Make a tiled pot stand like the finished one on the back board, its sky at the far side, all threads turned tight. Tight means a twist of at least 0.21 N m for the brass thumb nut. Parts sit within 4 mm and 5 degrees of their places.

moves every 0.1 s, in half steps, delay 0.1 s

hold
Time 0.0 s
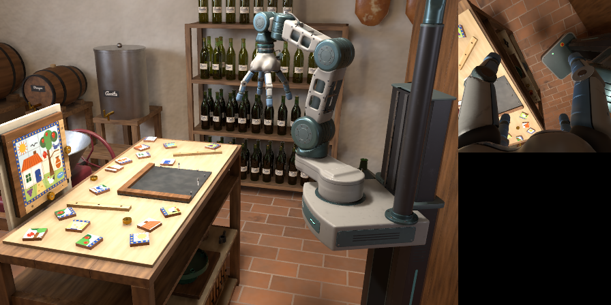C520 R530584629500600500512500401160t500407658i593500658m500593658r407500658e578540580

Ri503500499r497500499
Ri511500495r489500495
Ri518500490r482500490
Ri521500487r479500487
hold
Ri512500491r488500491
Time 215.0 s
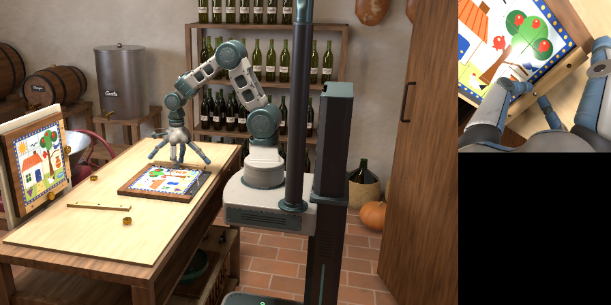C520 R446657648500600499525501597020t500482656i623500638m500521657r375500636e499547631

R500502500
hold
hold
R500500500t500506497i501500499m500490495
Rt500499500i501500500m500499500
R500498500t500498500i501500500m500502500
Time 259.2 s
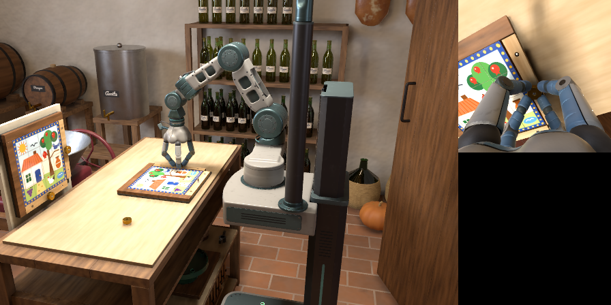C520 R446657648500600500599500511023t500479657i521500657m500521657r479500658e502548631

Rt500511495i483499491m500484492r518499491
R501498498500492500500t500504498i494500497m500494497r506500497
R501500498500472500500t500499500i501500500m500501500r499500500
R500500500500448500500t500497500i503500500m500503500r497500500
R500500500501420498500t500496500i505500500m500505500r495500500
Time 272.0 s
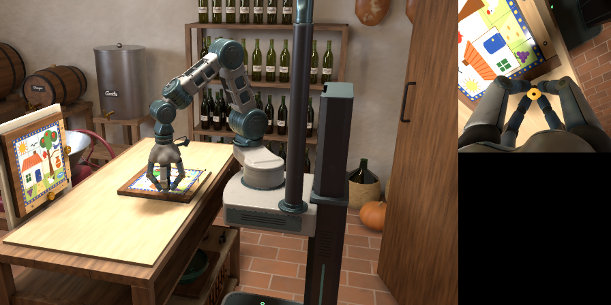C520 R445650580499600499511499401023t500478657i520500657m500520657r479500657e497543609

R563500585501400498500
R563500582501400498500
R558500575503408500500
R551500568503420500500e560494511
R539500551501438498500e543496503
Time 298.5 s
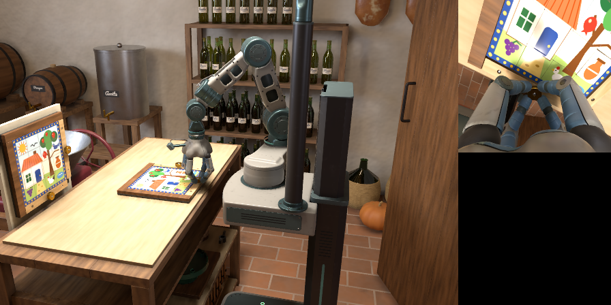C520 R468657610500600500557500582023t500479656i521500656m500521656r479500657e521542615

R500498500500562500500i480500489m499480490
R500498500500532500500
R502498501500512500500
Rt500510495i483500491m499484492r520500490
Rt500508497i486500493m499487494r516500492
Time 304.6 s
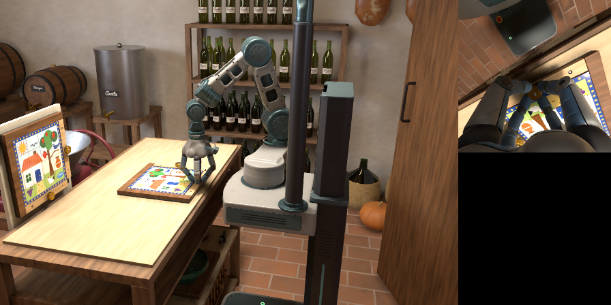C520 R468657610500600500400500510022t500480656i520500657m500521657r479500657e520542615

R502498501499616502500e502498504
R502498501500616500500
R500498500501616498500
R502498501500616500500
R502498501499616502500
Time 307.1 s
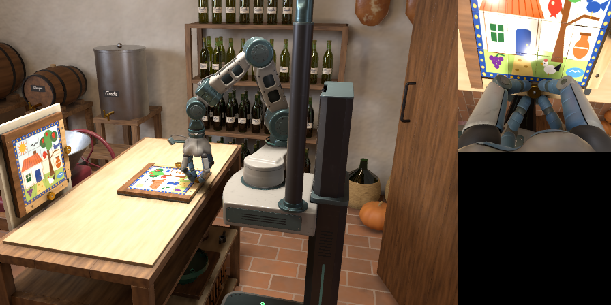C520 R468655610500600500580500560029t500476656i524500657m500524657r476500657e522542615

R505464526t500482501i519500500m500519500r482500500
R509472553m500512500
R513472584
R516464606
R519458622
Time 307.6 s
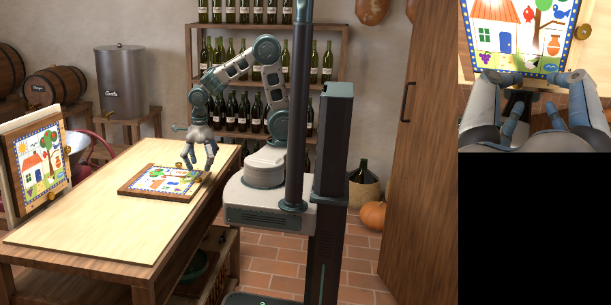C520 R471646624500600500580500560069t500456657i544500657m500544657r456500657e529540617

R521458626
R521458626
R520458624
R519460616
R515466601
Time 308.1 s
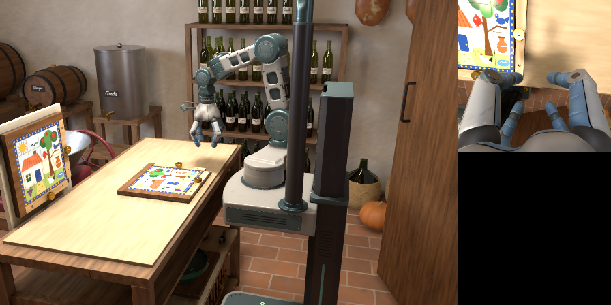C520 R476635654500600500580501560069t500456657i545500657m500544657r456500657e534540623

R512474575
R508482552
R502492527
hold
R500500500
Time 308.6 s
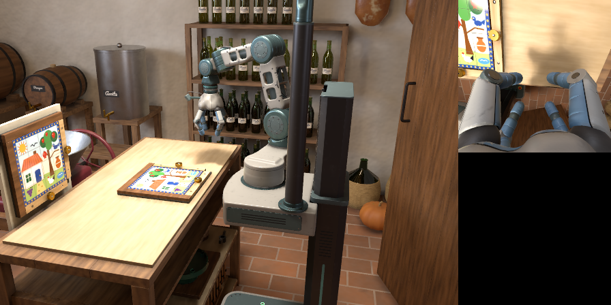C520 R479629672500600500580500560069t500456657i545500657m500544657r456500657e532541628

hold
hold
hold
hold
hold
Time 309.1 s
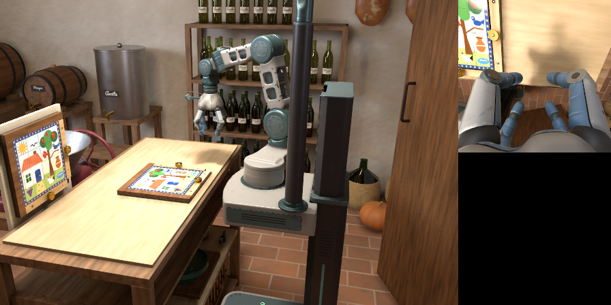C520 R479629672500600500580500560069t500456657i545500657m500544657r456500657e532541628

hold
hold
hold
hold
hold
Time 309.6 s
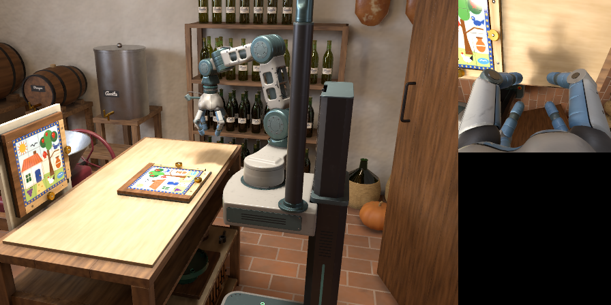C520 R479629672500600500580500560069t500456657i545500657m500544657r456500657e532541628

done
